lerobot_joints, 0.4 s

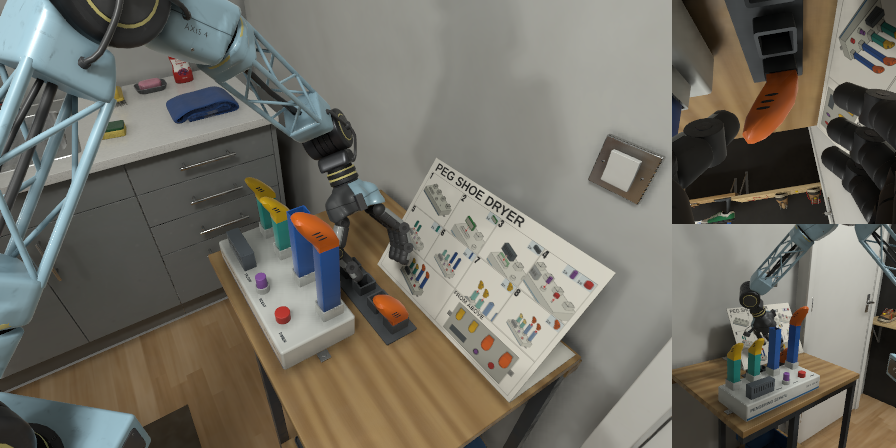R joints 19 39 -8 99 -34 59 57, 576 -414 144, -40 -42 -82, 53 -83 17, 73, tips 0 -49 176, 30 47 178, 0 47 178, -30 46 178. Torso joints 479. Base. Camera -33 -448 753, 75 15 -64, 17 -99 -3
{"j1.pos": 19.4, "j2.pos": 38.7, "j3.pos": -7.7, "j4.pos": 99.2, "j5.pos": -34.4, "j6.pos": 58.9, "j7.pos": 56.8, "grip.pos": 48, "thumb_x.pos": 0.0, "thumb_y.pos": -49.2, "thumb_z.pos": 175.9, "index_x.pos": 30.3, "index_y.pos": 47.2, "index_z.pos": 178.5, "middle_x.pos": 0.0, "middle_y.pos": 46.6, "middle_z.pos": 178.0, "ring_x.pos": -30.3, "ring_y.pos": 46.2, "ring_z.pos": 178.0, "t1.pos": 478.6, "forward.pos": 0.0, "left.pos": 0.0, "turn_left.pos": 0.0}

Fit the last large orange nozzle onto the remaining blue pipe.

{"j1.pos": 20.0, "j2.pos": 40.0, "j3.pos": -8.5, "j4.pos": 100.4, "j5.pos": -35.1, "j6.pos": 56.1, "j7.pos": 57.4, "grip.pos": 48, "thumb_x.pos": 0.0, "thumb_y.pos": -48.9, "thumb_z.pos": 175.9, "index_x.pos": 30.3, "index_y.pos": 46.8, "index_z.pos": 178.5, "middle_x.pos": 0.0, "middle_y.pos": 47.3, "middle_z.pos": 178.5, "ring_x.pos": -30.3, "ring_y.pos": 46.2, "ring_z.pos": 178.5, "t1.pos": 478.5, "forward.pos": 0.0, "left.pos": 0.0, "turn_left.pos": 0.0}
